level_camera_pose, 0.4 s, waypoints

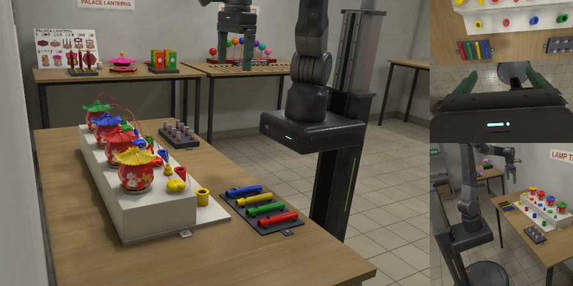R 54 124 948, 0 100 0, -48 0 88, 110. Base. Camera 460, 2 34 94, 100 -5 0
R513531487500600500452500588110 B500500500

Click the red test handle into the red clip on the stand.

R513557487
